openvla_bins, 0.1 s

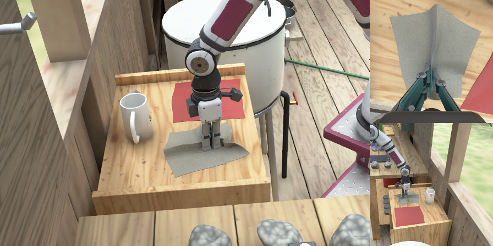R 64 49 1199, 10 79 60, -23 -57 79, 2. Camera 1590, -10 -79 -61

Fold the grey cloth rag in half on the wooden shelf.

128 129 128 128 128 128 4
